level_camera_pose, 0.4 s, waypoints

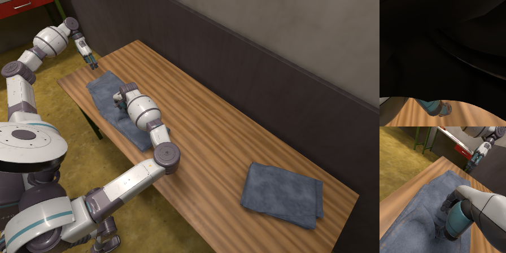R -380 1057 837, 5 100 -4, -71 6 70, 50, tips 21 23 153, 29 93 154, 6 93 154. L -664 994 1187, 1 100 0, -71 1 70, 68, tips 22 -14 153, 30 -102 155, 6 -103 155. Base. Camera 1102, 3 83 56, 100 -3 0
R405764459505600496429506570050t500500500i500500500m500500500 L334749547501600500429501570068t500500500i500500500m500500500 B500500500

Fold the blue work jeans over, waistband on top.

R400761464501600499429501570050t500499500m500501499 L334749547501600500429501570069m500501500
